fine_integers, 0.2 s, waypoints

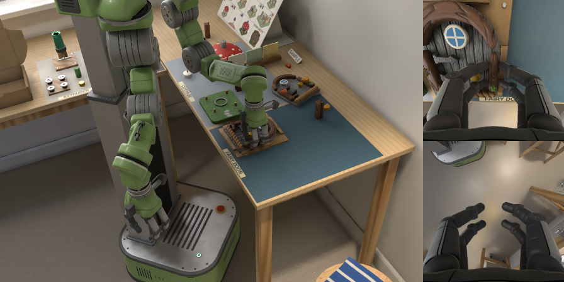R 208 -478 888, 0 0 -100, 97 -24 0, 29, tips 18 -22 146, 18 23 147, -18 23 146, -18 -23 146. L 336 37 794, 0 0 -100, 70 -72 0, 17, tips 19 16 147, 18 -17 146, -18 -17 146, -18 18 147. Base. Camera 726 -1140 1915, -32 67 -67, 93 37 -7
20808,-47781,88774,24764,19303,7,2936,1843,-2245,14615,1842,2291,14653,-1842,2257,14613,-1842,-2306,14616,33623,3739,79398,29115,11785,1,1685,1853,1597,14659,1842,-1689,14622,-1842,-1735,14646,-1842,1785,14657,0,0,0

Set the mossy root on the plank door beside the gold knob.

20815,-47778,88771,24765,19303,1,2948,1843,-2220,14615,1842,2301,14648,-1842,2193,14609,-1842,-2314,14610,33621,3767,79662,29115,11783,0,2899,1854,2212,14664,1842,-2228,14626,-1842,-2280,14651,-1842,2331,14662,9,-2,-3
